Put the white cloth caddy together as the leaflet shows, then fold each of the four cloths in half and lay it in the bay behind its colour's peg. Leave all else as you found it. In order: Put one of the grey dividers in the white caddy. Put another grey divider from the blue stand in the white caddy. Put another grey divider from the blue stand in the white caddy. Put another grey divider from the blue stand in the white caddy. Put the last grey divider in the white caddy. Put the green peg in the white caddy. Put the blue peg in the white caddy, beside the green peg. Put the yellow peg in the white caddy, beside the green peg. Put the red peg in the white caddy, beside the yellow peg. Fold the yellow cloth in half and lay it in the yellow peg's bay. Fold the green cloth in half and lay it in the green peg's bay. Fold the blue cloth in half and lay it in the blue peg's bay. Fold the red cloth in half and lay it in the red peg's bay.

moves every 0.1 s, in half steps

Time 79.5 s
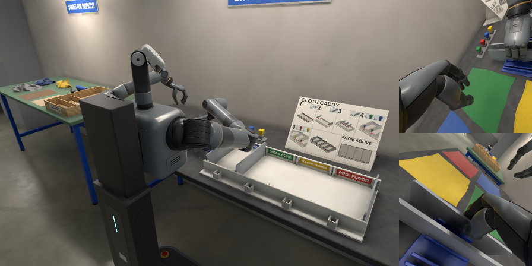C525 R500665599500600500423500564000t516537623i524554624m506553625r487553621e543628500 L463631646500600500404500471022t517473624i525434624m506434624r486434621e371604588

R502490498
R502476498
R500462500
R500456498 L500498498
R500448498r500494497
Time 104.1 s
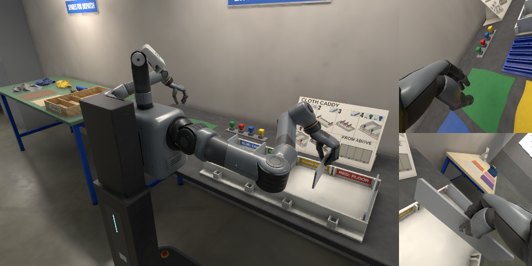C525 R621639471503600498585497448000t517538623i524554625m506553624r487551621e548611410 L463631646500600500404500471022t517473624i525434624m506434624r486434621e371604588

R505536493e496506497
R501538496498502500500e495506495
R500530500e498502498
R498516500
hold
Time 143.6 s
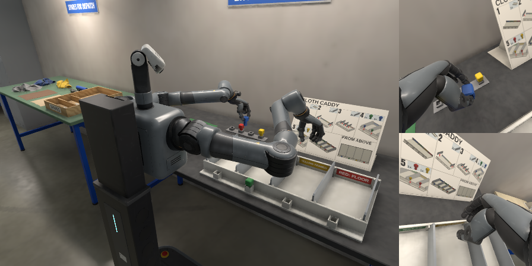C525 R617633510500600500598500521030t517523624i526570625m506570625r485570621e557607423 L558644600518595474428495430012t517473623i525436624m506455563r486457556e441608588

L457490444498530502500
L457490444498528502500
L460490442498528502500
L460488442498530500500
L460490442498530500500
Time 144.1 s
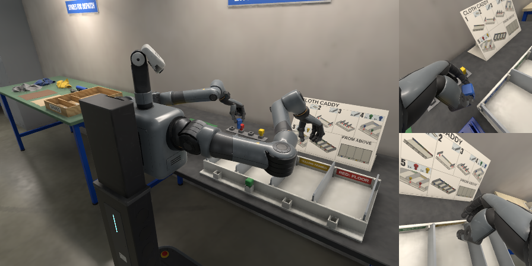C525 R617633510500600500598500521030t517523624i526570625m506570625r485570621e557607423 L547641584511595470412494452012t517473623i525436624m506455563r486457556e430610592

L460490442500528502500
L462492440500528502500e476494508
L465494437498528502500
L468496431498528502500
L472498430500526500500
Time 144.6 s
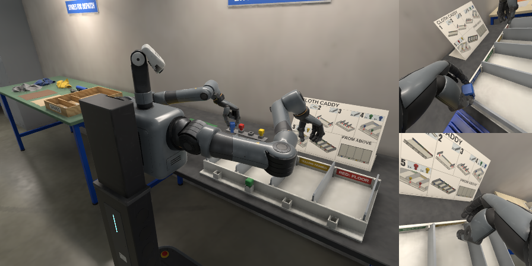C525 R617633510500600500598500521030t517523624i526570625m506570625r485570621e557607423 L536639567502595468403494476012t517473623i525436624m506455563r486457556e424610594

L474500428500526500500
L475502426498526500500
L475500424498526500500
L473500424500526502500
L473500424500526502500
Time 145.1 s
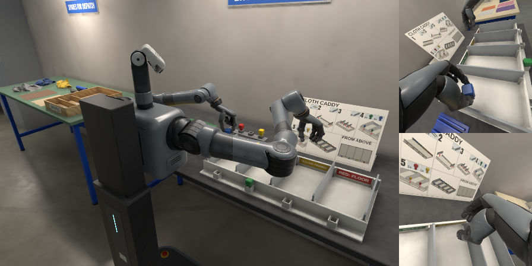C525 R617633510500600500598500521030t517523624i526570625m506570625r485570621e557607423 L529639546494595468400494501012t517473623i525436624m506455563r486457556e424612594

L475502426500526500500
L475502426500526500500e515498497
L473500426498526500500
L473500424498526500500
L473502424500526500500
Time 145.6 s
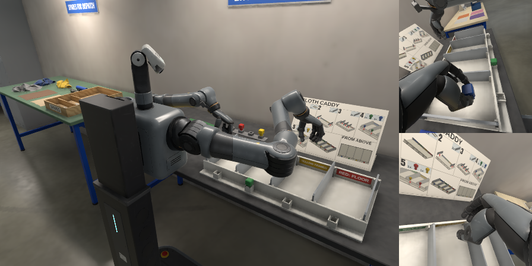C525 R617633510500600500598500521030t517523624i526570625m506570625r485570621e557607423 L521639525487595471403494525012t517473623i525436624m506455563r486457556e428613592

L475502426500524500500
L476504429500524500500
L477512435500522500500
L481522448500518500500
L490536468500512500500
